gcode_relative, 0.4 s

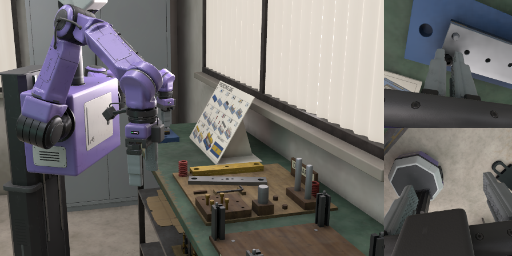R 416 -385 1021, 0 0 -100, 0 -100 0, 94. L 118 725 852, 1 0 -100, -65 76 -1, 12. Base. Camera 794 -1401 1404, -24 94 -25, 97 25 0

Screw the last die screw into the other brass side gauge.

T2 G91 G1 X-0.1 Y0.2 Z1.0 A0.1 B0.0 C-46.5 S0.0
